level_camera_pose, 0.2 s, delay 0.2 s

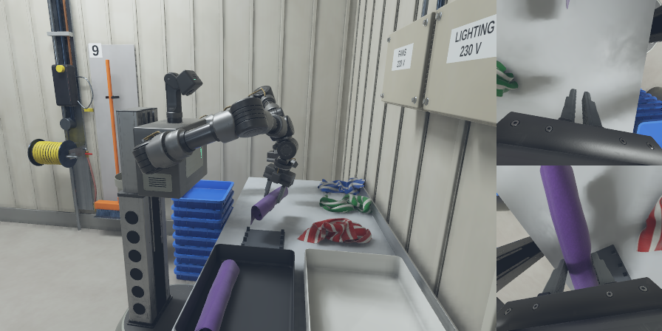R 102 430 1171, -23 97 12, 86 26 -44, 44. L 152 431 1449, 0 100 0, -89 0 46, 13. Base. Camera 558, 0 25 97, 100 -1 0
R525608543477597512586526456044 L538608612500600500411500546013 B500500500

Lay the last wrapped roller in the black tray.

R525607541477597511587525457038
